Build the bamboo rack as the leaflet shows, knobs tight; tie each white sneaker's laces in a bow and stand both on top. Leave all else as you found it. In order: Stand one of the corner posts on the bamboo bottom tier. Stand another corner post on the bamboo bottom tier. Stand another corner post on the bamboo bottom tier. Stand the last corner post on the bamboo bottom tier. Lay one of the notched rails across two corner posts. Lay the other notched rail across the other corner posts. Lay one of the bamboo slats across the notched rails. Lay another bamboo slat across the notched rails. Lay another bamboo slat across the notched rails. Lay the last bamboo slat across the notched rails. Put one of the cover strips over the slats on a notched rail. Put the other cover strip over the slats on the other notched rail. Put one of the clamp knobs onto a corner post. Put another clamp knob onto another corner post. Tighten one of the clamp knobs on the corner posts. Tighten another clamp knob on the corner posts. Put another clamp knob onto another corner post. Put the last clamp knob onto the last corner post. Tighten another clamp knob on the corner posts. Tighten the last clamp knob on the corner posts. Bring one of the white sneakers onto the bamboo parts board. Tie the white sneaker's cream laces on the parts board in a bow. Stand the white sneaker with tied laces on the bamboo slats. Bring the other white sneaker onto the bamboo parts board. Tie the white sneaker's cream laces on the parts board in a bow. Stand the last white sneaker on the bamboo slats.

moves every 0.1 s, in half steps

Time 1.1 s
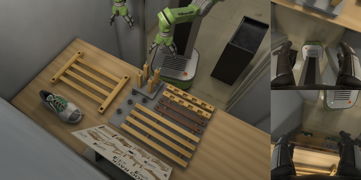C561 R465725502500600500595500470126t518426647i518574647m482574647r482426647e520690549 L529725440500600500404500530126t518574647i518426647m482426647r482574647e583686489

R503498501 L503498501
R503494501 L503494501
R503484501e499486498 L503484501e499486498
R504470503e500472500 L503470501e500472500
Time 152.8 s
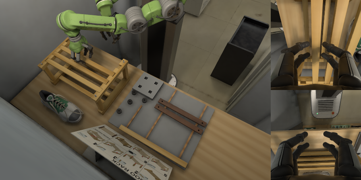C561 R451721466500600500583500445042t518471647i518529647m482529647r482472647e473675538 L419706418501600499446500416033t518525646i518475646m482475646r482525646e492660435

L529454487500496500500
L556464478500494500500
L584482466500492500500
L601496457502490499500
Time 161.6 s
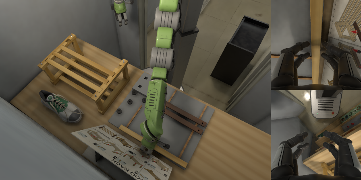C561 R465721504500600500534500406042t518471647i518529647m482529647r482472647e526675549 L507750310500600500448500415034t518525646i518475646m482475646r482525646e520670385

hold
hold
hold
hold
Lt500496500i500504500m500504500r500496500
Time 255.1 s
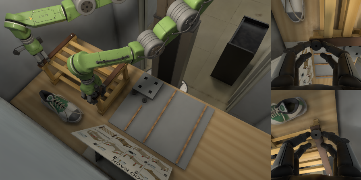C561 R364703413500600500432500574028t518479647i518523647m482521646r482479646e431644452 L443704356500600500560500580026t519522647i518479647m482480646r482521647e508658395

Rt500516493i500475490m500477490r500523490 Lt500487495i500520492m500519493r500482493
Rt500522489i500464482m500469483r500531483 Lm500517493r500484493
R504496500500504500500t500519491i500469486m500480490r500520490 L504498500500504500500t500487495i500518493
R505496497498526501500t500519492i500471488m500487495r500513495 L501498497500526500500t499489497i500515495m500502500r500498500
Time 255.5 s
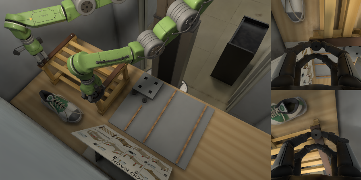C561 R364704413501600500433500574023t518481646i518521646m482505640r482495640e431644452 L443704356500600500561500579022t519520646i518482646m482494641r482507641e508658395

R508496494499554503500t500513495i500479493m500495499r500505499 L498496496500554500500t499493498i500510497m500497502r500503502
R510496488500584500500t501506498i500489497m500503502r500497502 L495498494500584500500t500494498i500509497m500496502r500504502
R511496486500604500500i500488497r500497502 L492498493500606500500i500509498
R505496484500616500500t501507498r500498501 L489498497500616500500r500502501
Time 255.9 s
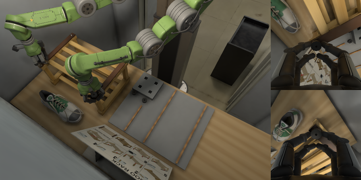C561 R365704411500600500483500598025t518480646i518521646m482508643r482492643e431647451 L441704355500600500594500534024t519521647i518481646m482491643r482510643e507655394

R502498483500618500500t500509498i500486496m500499500r500501500 L488498499500618500500
R496498484500616500500t500509497i500485495r500502499 L488498504500616500500t499492498i500510497m500501500r500499500
R495498487500616500500t500510497 L490498507500616500500i500511497
R492498488500618500500t500509497i500486496r500501500 L489498510500618500500t499491497i500512496m500502499r500498499
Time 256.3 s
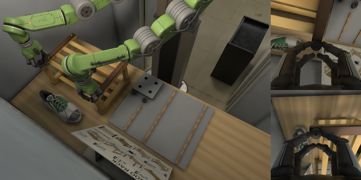C561 R364704407500600500563500578025t518480647i518521647m482507643r482493643e429649448 L438704355500600500588500452023t519521647i518481647m482491643r482510644e505652394

R491498491500618500500t500508498i500489497m500502501r500498501 L491498514500618500500t500492498i500510497m500501500r500499500
R488498495501618502500t500507498i500490497m500503501r500497501 L494498514500616500500t500493498i500508498m500498501r500502501
R487498497501618502500t500506498i500492497m500504501r500496501 L499498516500616500500t500494498i500507498m500497501r500503501
R488498502500618500500t500505498i500493498m500504501r500495501 L502500517500618500500t500495498i500506498m500496501r500504501
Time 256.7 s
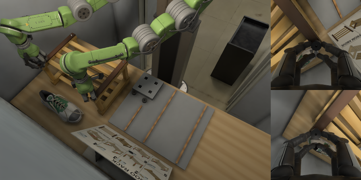C561 R361704406500600500600500503025t518480647i518521647m482510644r482490644e426649447 L436704358500600500521500402024t519521647i518481647m482490644r482511644e504650395

R488498506500618500500i500494498m500504501 L505498518500618500500t500496498i500505498m500496501r500504501
R489498510500616500500t500507498i500491498m500500501r500501500 L509498518500616500500
R491498514500616500500t500511497i500487496m500495498r500506498 L513498516499616498500t500492498i500509498m500502500r500498500
R495498516498618501500t500514495i500483494m500489496r500510496 L514498513499618498500t500489496i500514495m500508497r500492497
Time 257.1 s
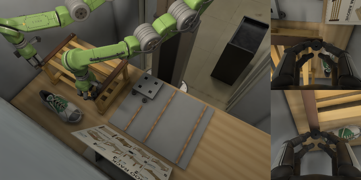C561 R357704407501600500568500427025t518480647i518520647m482511644r482489644e424649447 L437704361500600500440500420024t519521647i518481647m482487645r482514645e506651397

R498498517498618501500i500484494m500492496 L517498511502618499500t500486495i500519493m500512495r500488495
R500498518500618500500t501511496i500486495m500498499r500502499 L518498509502618499500t499488496i500517494m500508497r500492497
R505498518500618500500t501509498i500489497m500502501r500498501 L519498506500616500500t499490497i500515495m500501500r500499500
R507498519500616500500t501507498i500490497m500503502r500497502 L519498502500616500500t499492498i500512496m500498501r500501501
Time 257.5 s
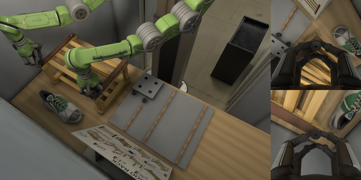C561 R356704410500600500500500400024t518480646i518520646m482507642r482493642e423652449 L439704363500600500402500482023t519520646i518481647m482494642r482507642e508651398

R512498519500616500500i500491498r500497502 L520498499500618500500t500494498i500510496m500497501r500503501
R515498517500616500500t500506498i500493498m500504501r500496501 L520498494500618500500t500495499i500508498m500495502r500505502
R518498513500618500500t500505498i500494498m500505501r500496501 L518498491499618498500t500496499i500506498m500494502r500506502
R519498510500614500500t500504498i500495498m500505501r500495501 L515498490499616498500t500497499i500505499m500495502r500505502
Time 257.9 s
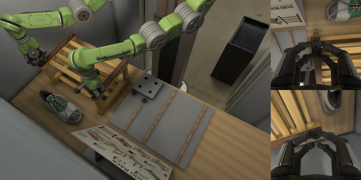C561 R358704414500600500418500443025t518480647i518521647m482511644r482489644e425656451 L443704362500600500429500571024t519521647i518481647m482489644r482512645e511649399

R519498506500604500500t500504499 L512500489502608499500m500496501r500504501
R513498504500566500500t500507498i500491497m500498499r500502499e504508500 L509500491502570499500e498472492
Rt500510497i500486496m500492497r500508497e498502496 Lt500496499i500507498m500500499r500500499
Rt500512496i500483494m500489496r500511496 L504500503500504500500t500494498i500509497m500504499r500496499
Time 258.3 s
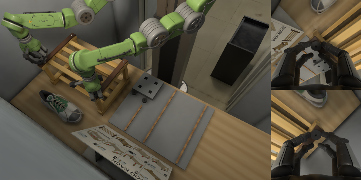C561 R360704415500600500401500489024t518481646i518521646m482513644r482487644e427659451 L444704360500600500473500596024t519521647i518480647m482486645r482515645e512645398

Rt500511496m500492497r500508497 L504500503t500492497i500512496m500506498r500494498
Rt500508497i500488496m500498499r500502499 Lt500494498i500509497m500504499r500496499
R505496502500500500500t500503499i500496499m500501500r500499500 Lt500498499i500503499m500499500r500501500
Rt500499500i500501500m500503501r500497501 Lt500501500i500499500m500495501r500505501
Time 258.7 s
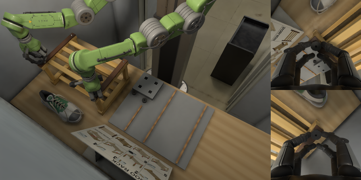C561 R360704415500600500401500489024t518481646i518521646m482507642r482493642e427659451 L444704360500600500474500596025t519521647i518480647m482490644r482511644e512645398

R504498500t500498500i500501500m500503501r500497501 Lt500502500i500498500m500494501r500506501
Rt500498500i500501500m500504501r500496501 Lt500502500i500498500m500495501r500505501
Rt500497500i500502500m500504500r500496500 Lt500503500i500498500m500496500r500504500
Rt500495500i500506500m500509501r500491501 Lt500506500i500494500m500492501r500507501
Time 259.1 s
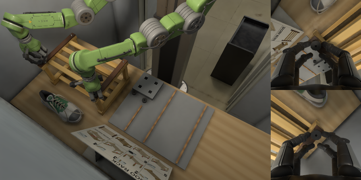C561 R360704415500600500401500489030t518478647i518524647m482512643r482488643e427659451 L444704360500600500474500596030t519524647i518478647m482484645r482517645e512645398

Rt500494500i500508500m500513502r500487502 Li500493500m500490501r500509501
Ri500505500m500513503r500487503 Li500495500m500491501r500509501
Ri500501500m500510502r500490502 Lm500494501r500506501
R503496501500496500500 L503496501500496500500t499500500m500496501
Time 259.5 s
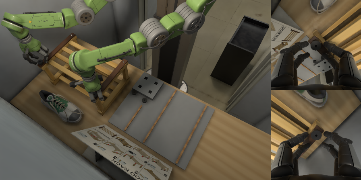C561 R360704415500600500401500488041t518473647i518529647m482525646r482475646e427659451 L444704360500600500473500596040t519528647i518472647m482474646r482527646e512645398

R500496500500472500500m500503501r500497501 L502498504500474500500
R496496500500444500500i500499500 L502498508498446501500r500501500
R492498497500416500500 L499498512498414501500
R490498494500396500500 L494498514501394502500
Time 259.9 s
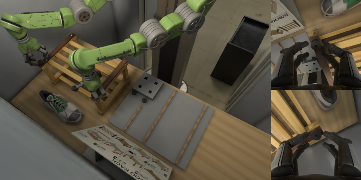C561 R358704414501600500417501445040t518472647i518528647m482528647r482472647e425657451 L443704361500600500433500574040t518528647i518472647m482472647r482528646e511647398

R492496488500386500500 L490498512501384502500
R494496488498382501500 L488498508500384500500
R497496486498382501500 L487498505498384501500
R501496484499384503500 L488498502498382501500
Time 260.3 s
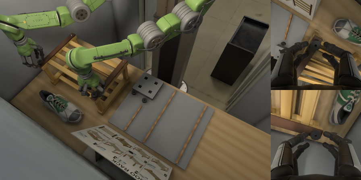C561 R356704411500600500487500401040t518472647i518528647m482528647r482472647e423652449 L440704363500600500400500498040t518528647i518472647m482472647r482528646e509650398

R505498484501384502500 L490498498500382500500
R508498485500384500500 L491496496501384502500
R511496486500384500500 L492498493499384503500
R516496487500384500500 L493498490498384501500
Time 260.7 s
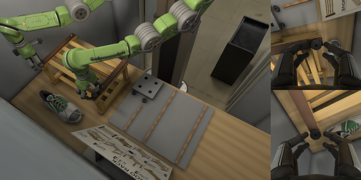C561 R357704407500600500566500425040t518472647i518528647m482528647r482472647e423650447 L437704362500600500436500423040t518528647i518472647m482472647r482528646e506650397

R520498490500382500500 L495498487498382501500
R520498494500382500500 L497498486499382503500
R521498498500382500500 L502498486501382502500
R521496501498384501500e512492501 L506498486500384500500e494496489
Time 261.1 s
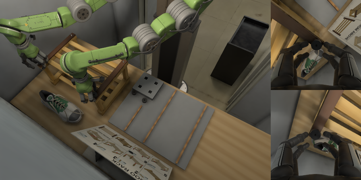C561 R360704406500600500600500490040t518472647i518528647m482528647r482472647e426650446 L436704359500600500506500400040t518528647i518472647m482472647r482528646e504650395

R522496504500384500500e505494502 L509496486498384501500e497498490
R522496507500382500500 L511498487498382501500
R519498510500384500500 L515500490501384502500
R516498514500384500500 L516498492501384502500
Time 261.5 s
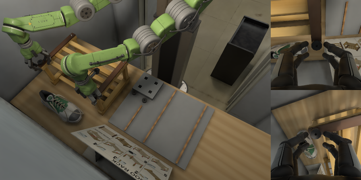C561 R364704407500600500565500576040t518472647i518528647m482528647r482472647e429650448 L437704356500600500585500447040t518528647i518472647m482472647r482528646e504651394

R513498516500384500500 L520498494500384500500
R510498520500382500500 L520498499498382501500
R506498520500382500500 L520498503498382501500
R501498520500384500500 L521498505500384500500
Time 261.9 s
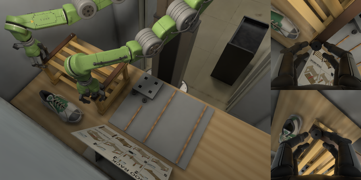C561 R365704411500600500485500599040t518472647i518528647m482528647r482472647e431649451 L441704355500600500596500530040t518528647i518472647m482472647r482528646e507655394

R498496519500388500500 L519496506501386502500
R497498515500396500500 L515498508501392502500
R500498509500434500500 L511500508500430500500
R502498504
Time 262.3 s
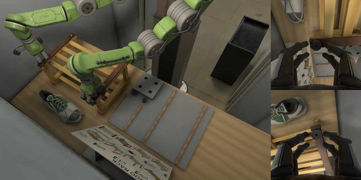C561 R364704413500600500433500574040t518472647i518528647m482528647r482472647e431646452 L443704356500600500562500579040t518528647i518472647m482472647r482528646e509658395

R503498501500496500500e496484497 Le497498499
hold
hold
hold
Rt501503500i500497500m500497500r500503500 Lt500497500i500504500m500503500r500498500
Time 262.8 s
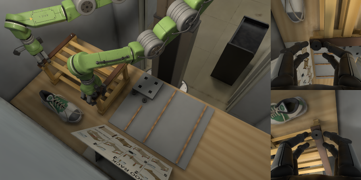C561 R364704413500600500432500573040t518472647i518528647m482528647r482472647e431645452 L443704356500600500561500579040t518528647i518472647m482472647r482528646e508658395

Rt501505500i500495500m500495500r500505500 Lt500491500i500506500m500505500r500492500
Ri500495500m500495500r500505500 Lt500495500r500494500
Rt500505500i500495500m500495500r500505500 Lt500495500i500506500m500505500
Rt500505500i500495500m500495500r500505500 Lt500499500i500505500m500505500r500495500
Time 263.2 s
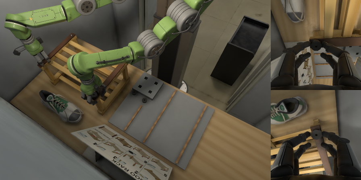C561 R364704413500600500432500573028t519479647i518523647m482522647r482478647e431645452 L443704356500600500561500579027t518522647i518479647m482478647r482522646e508658395

Ri500495500m500496500r500504500 Li500501500m500502500r500499500
Rt500505498i500490497m500491497r500509497 Lt500493497i500510496m500509497r500491497
Rt500511495i500481492m500483493r500517493 Lt500484494i500521491m500519492r500481492
R504498500500504500500t500514494i500478490m500481491r500519491 L504498500500504500500t500479491i500529486m500526487r500474487
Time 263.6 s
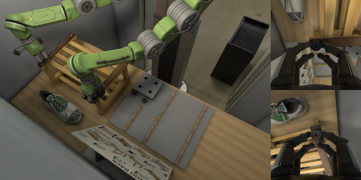C561 R364704413500600500432500573023t519481646i518520646m482509642r482491642e431645452 L443704356500600500561500579023t518520646i518481646m482492642r482508642e508658395

R506496499500528500500t500512495i500481492m500489495r500511495 L501496497500526500500t500481492i500527488m500518491r500481491
R508496494500556500500t500513495i500480493m500494498r500506498 L497496495500554500500t500481493i500526489m500510496r500490496
R510496488501584502500t500512496i500482494m500496499r500504499 L495496494500584500500t500483494i500523491m500508498r500492498
R508496485501604502500i500483494m500496499r500504499 L493496495500606500500t500484494i500521491m500506498r500494498
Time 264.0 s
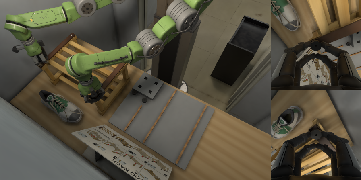C561 R365704411500600501473500596022t519482646i518520646m482506642r482494642e431646451 L441704355500600500590500543022t518519646i518481646m482494642r482506641e507656394

R505496484498614501500t500511497i500484495m500498500r500502500 L489496497500614500500t500486495i500519493m500504499r500496499
R502496483498618501500t500509497i500485495m500499500r500501500 L487498500500616500500t500489497i500516495m500501500r500499500
R499496485500618500500t500508498i500487496m500501501r500499501 L487498505501618502500t500491497i500513496m500498501r500502501
R495496487500616500500t500506498i500490497m500503501r500497501 L488498508500618500500t500492497i500510496m500497501r500503501
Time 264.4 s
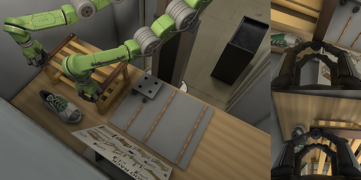C561 R364704408500600500554500584023t519481647i518520647m482507643r482493643e430649449 L438704355500600500592500461023t518520647i518481646m482492643r482507643e505652393

R492498488500616500500t500504499i500492498m500505502r500495502 L492498511500618500500t500493498i500508498m500495502r500505502
R489498492500618500500t500503498i500494498m500506502r500494502 L493498513500616500500t500494498i500506498m500494502r500506502
R488498495500618500500t500503499i500495499m500506502r500494502 L497498515500616500500
R487498497500616500500t500503499i500496499 L499498516500616500500
